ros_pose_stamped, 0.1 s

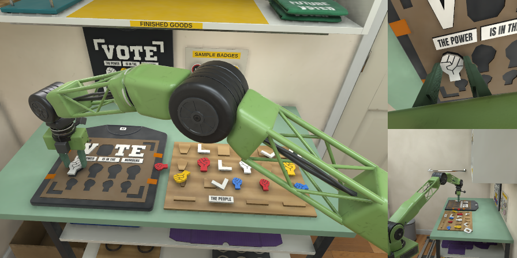R 1128 166 29, 0 0 -100, -84 -54 0, 43. Base. Camera 487 472 648, 42 -67 -61, -84 -54 2
pose: {position: {x: 1.1281, y: 0.1660, z: 0.0294}, orientation: {x: 0.878, y: -0.478, z: 0.001, w: 0.001}}
gripper: {position: 0.0434}
base: {forward: 0.0000, left: 0.0000, turn_left: 0.000}

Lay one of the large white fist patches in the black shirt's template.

pose: {position: {x: 1.1281, y: 0.1660, z: 0.0244}, orientation: {x: 0.878, y: -0.478, z: 0.001, w: 0.001}}
gripper: {position: 0.0430}
base: {forward: 0.0001, left: 0.0001, turn_left: 0.000}
